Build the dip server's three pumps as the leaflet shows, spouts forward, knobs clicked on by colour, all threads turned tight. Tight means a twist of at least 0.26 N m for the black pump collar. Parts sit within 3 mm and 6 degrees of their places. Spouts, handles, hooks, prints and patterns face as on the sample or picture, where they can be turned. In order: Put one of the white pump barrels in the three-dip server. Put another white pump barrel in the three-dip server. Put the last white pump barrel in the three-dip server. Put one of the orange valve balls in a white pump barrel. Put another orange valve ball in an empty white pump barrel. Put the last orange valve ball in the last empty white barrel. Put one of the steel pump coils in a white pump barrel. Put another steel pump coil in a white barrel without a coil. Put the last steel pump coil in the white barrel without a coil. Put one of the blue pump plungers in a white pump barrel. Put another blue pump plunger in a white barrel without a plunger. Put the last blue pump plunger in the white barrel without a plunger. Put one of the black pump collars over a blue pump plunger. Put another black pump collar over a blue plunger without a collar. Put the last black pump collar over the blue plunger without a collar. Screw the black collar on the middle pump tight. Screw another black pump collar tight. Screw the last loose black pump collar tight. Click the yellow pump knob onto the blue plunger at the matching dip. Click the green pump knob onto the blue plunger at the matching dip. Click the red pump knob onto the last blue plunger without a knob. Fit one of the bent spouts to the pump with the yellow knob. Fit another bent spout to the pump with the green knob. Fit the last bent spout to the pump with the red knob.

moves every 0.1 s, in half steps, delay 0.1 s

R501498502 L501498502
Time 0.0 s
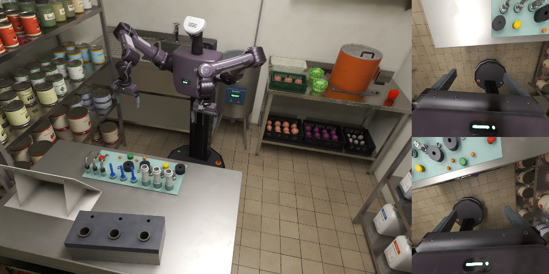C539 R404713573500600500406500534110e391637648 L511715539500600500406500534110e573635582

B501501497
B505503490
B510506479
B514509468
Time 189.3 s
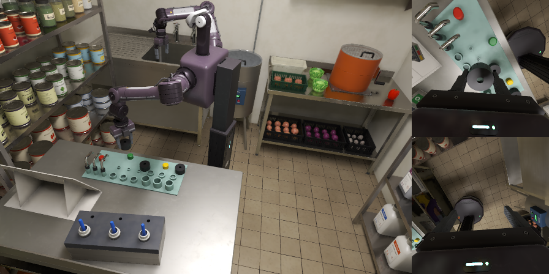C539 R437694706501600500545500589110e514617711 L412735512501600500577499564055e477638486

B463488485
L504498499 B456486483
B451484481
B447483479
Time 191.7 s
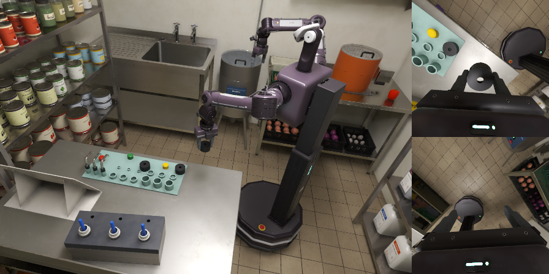C539 R602693689500600500572500570110e673617668 L514734514500600500594500535055e565639468

B488510493
B482514490
B476518488
B471522486
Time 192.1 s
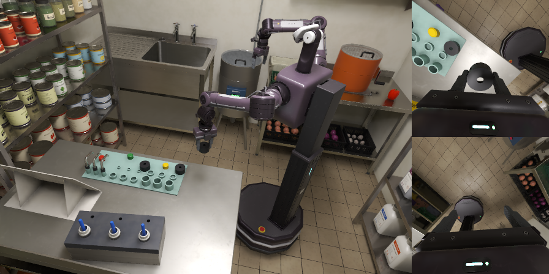C539 R604694684500600500573500568110e677617661 L512734512500600500594500533055e564638464

B466526483
L497500499 B463530480
B459533478
B456536477
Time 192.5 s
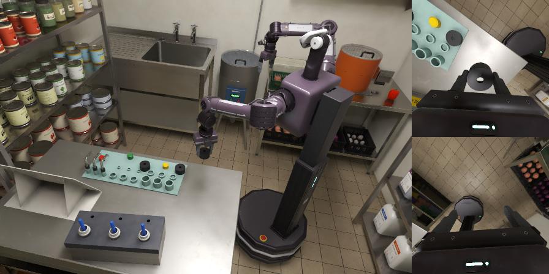C539 R614693665500600500577500564110e685617635 L512734498500600500596500527055e560638445

B453538475
B450541473
B448542472
B446544472
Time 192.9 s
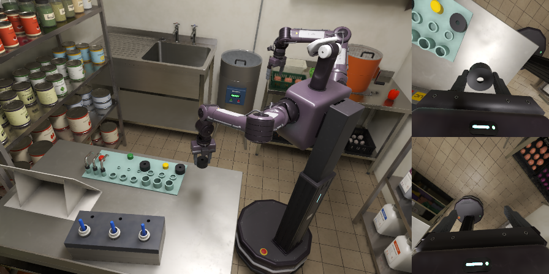C539 R623693643500600500581500558110e691617611 L510734483500600500598500521055e555638430

B445544471
B445545471
B446545471
B446544471
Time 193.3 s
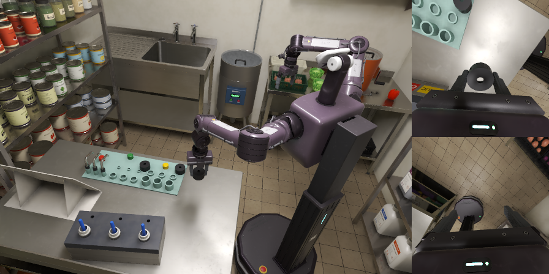C539 R633693613500600500586500551110e698617576 L505734464500600500599500512055e545638407

B447543471
B449542473
B451540474
B453537475
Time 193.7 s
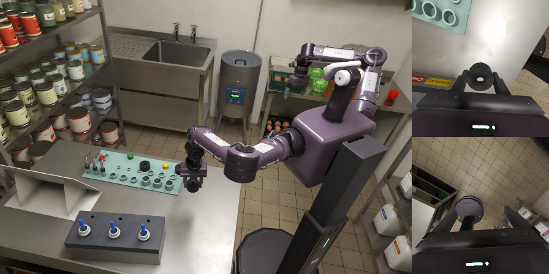C539 R639693583500600500590500543110e701617541 L499734446500600500600500503055e534638386

B457534477
B461532479
B465528482
B469525484
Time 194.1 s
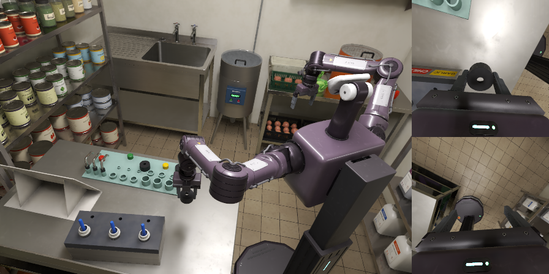C539 R643693558500600500593500536110e701617512 L494734431500600501600500496055e524638369

B474521486
B479517488
B484512492
B489508495
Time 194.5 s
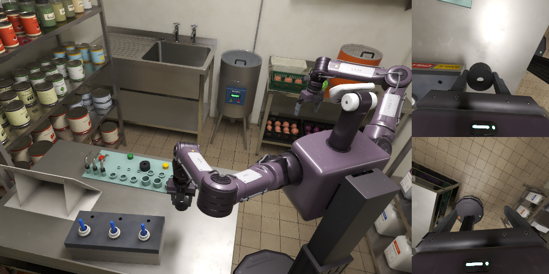C539 R644693543500600500595500532110e700617494 L489734423500600500600500491055e516638359

R504500501
hold
hold
hold
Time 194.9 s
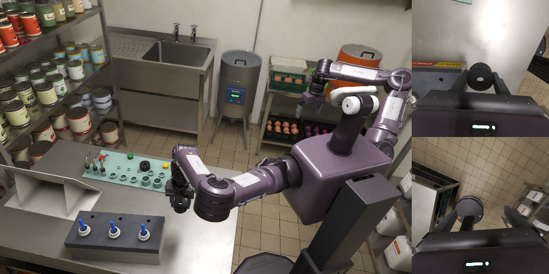C539 R644693539500600500595500531110e700617490 L488734421500600500600500490055e515638357

hold
hold
hold
hold
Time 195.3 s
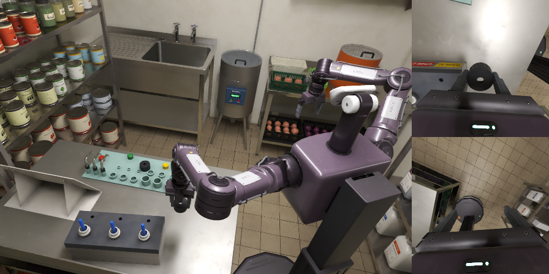C539 R644693540500600500595500531110e700617490 L488734421500600500600500491055e515638357

hold
hold
L495492491
L484484482500502500500
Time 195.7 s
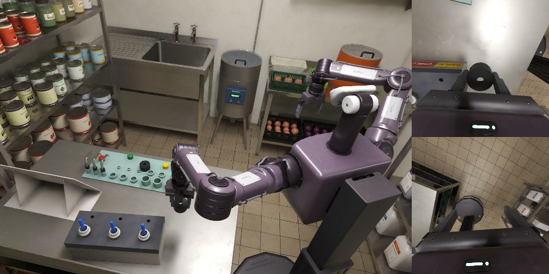C539 R644693540500600500595500531110e700617490 L488734421500600500600500490055e515638357

L469472468500504500500
L454462456500506500500
L445456449500506500500
L440454444500506500500
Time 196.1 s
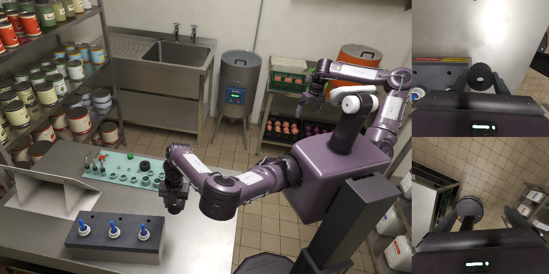C539 R644693540500600500595500531110e700617490 L481729415500600500599500488055e519635355

L439452442500506500500e517460513
L437452443499506503500e513456521
L438458445499508503500
L443468447500508500500
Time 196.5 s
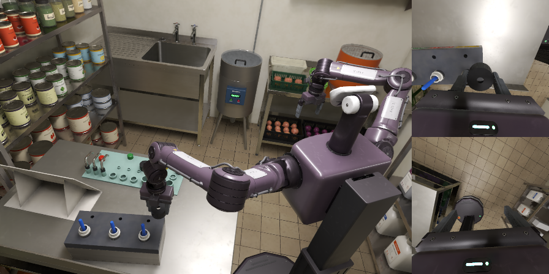C539 R644693540500600500595500531110e700617490 L465718401500600500598500482055e523627358

L453490454500506500500
L466508467
L484516482
L496514493
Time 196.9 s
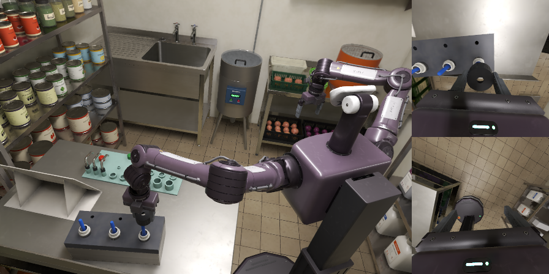C539 R644693540500600500595500531110e700617490 L456716393501600500598499478055e521626360

L501506497
L504502499
hold
hold
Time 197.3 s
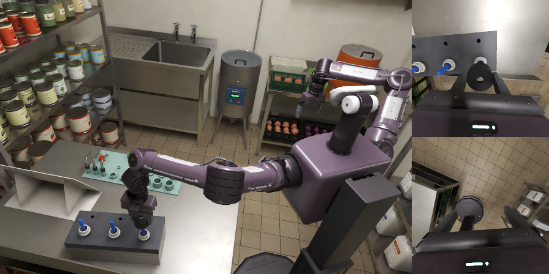C539 R644693540500600500595500531110e700617490 L455719392500600500598500479055e520627360

hold
hold
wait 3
L504516499498502501500
L504534499
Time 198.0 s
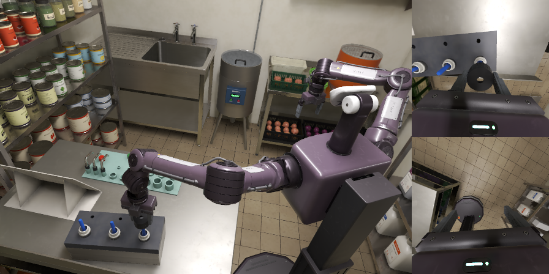C539 R644693540500600500595500531110e700617490 L455719392500600500598500478055e520627360

L504540499
L503536497
L503530497
L504524499
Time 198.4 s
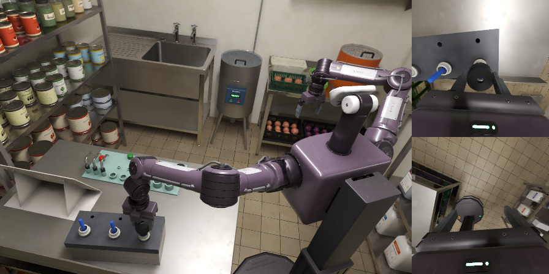C539 R644693540500600500595500531110e700617490 L456728392500600499597500478055e518630360

L504528499
L502534499
L501536497
L501530497
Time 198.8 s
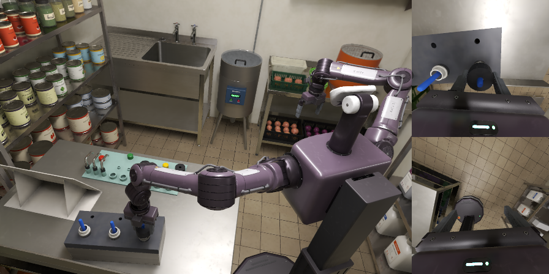C539 R644693540500600500595500531110e700617490 L456735392500600499597500478055e516633360

L502526499
L504520499
L504510499
hold
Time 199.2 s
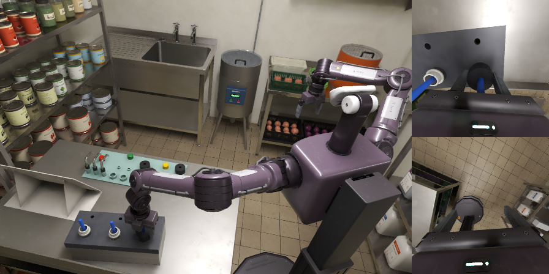C539 R644693540500600500595500531110e700617490 L455741392500600499597500478055e514635360

hold
hold
L504504499498500501514
hold
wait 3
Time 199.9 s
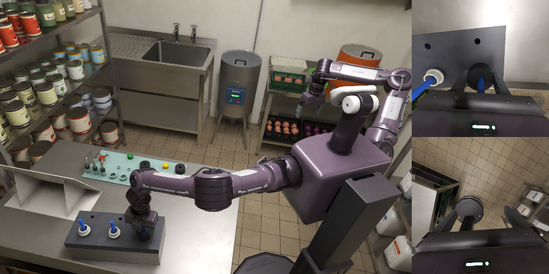C539 R644693540500600500595500531110e700617490 L456741392500600499597500478061e514635361

L503496497
L503488497
L503476497
L503464501
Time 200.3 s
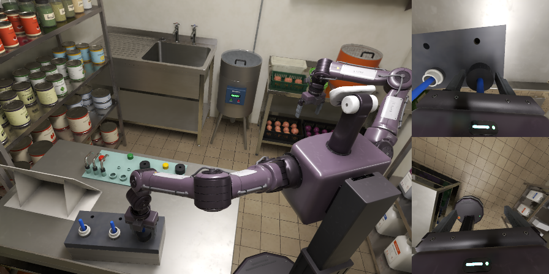C539 R644693540500600500595500531110e700617490 L456741392500600499597500478069e514635360

L504458505502498499500
L509468520504496501500
L513486546508496499500
L519502572510494499506
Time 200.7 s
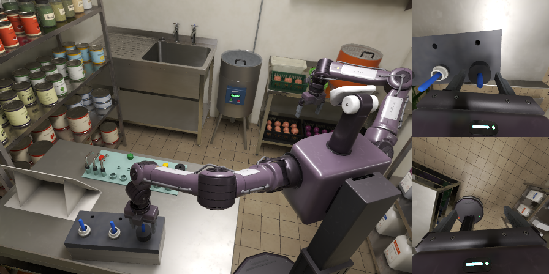C539 R644693540500600500595500531110e700617490 L456733394500600500598500479069e516633360

L524516591513492500500
L525524601517490501500
L527524603517490501500
L527524603516490499500
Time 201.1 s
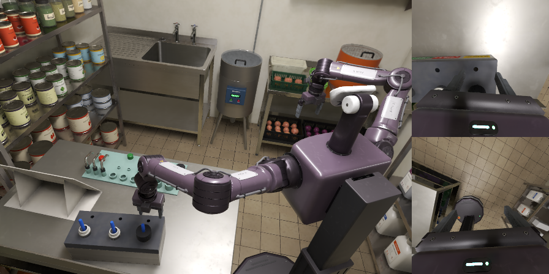C539 R644693540500600500595500531110e700617490 L460736413500600510599502485070e513638360

L527524603516492499500
L525524603517492501500
L527526601515490501500
L527524601515490499500
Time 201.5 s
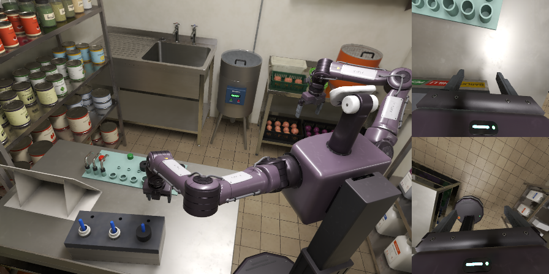C539 R644693540500600500595500531110e700617490 L465742436499598522600503492075e506646364

L527524603516490499500
L525524601517490501500
L524524599517490501500
L525524601517490501500
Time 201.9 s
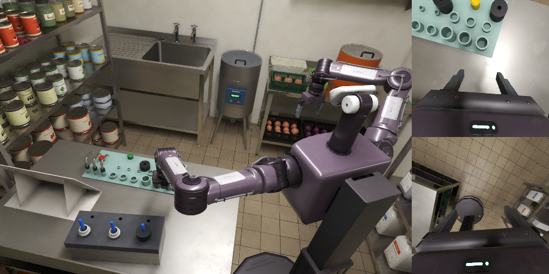C539 R644693540500600500595500531110e700617490 L470748459497594533600503500075e499655372

L527524601517492501500
L527522601517492501500
L525522601515490499500
L526524599515490499500
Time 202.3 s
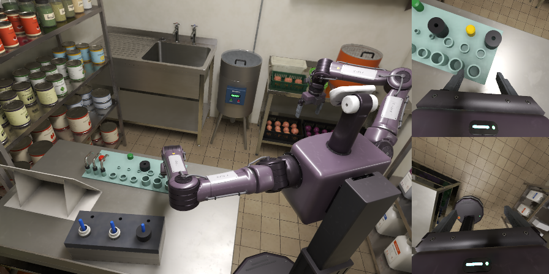C539 R644693540500600500595500531110e700617490 L475754482494590544600502508075e494665383

L526522597517490501500
L521522584515492501500
L518522568511494501500
L513520546508496499500
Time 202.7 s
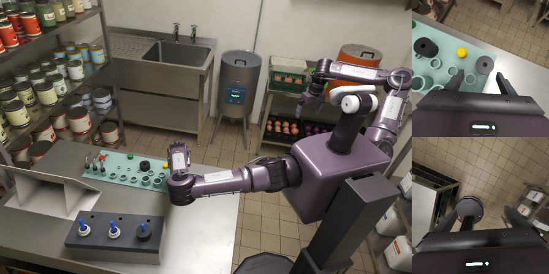C539 R644693540500600500595500531110e700617490 L480760504491584553599501515075e492676395

L508516525504498501500
L504510507503498501500e501506515
L503504501
hold
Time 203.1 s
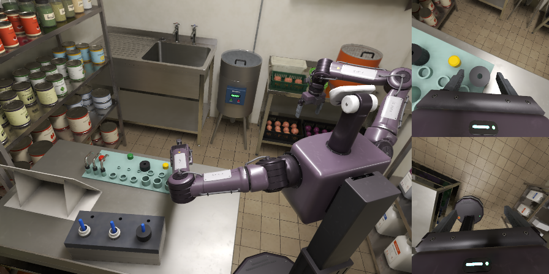C539 R644693540500600500595500531110e700617489 L482764511490582556598500518075e492681401

hold
L504498499
hold
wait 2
L502508499
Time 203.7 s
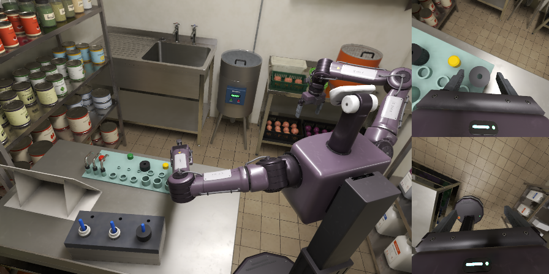C539 R644693540500600500595500531110e700617490 L482764511490582556598500518075e492680401

L502518499
L502526499
L501530497
L502526499
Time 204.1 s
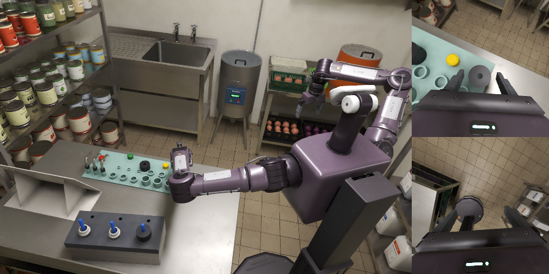C539 R644693540500600500595500531110e700617489 L481768511490582556598500518075e493682402

L501518497
L501508497
hold
hold
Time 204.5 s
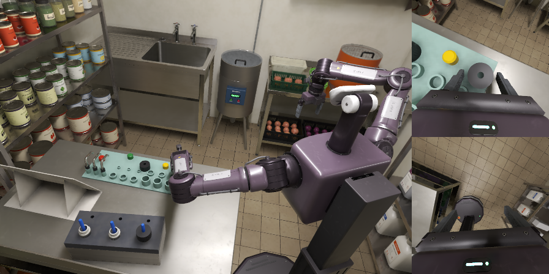C539 R644693540500600500595500531110e700617489 L481773511490582556598500518075e493684403

L504496499500500500476
hold
hold
L502498499
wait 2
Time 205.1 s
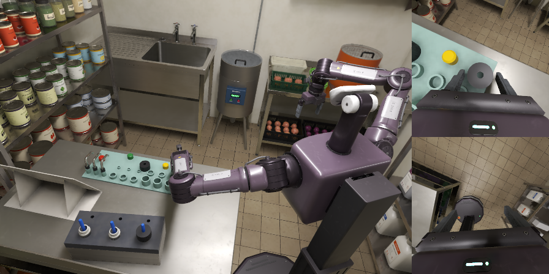C539 R644693540500600500595500531110e700617489 L481773511490582556598500518065e493684403

hold
hold
L502498499500500500494
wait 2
L501486497
L501472496
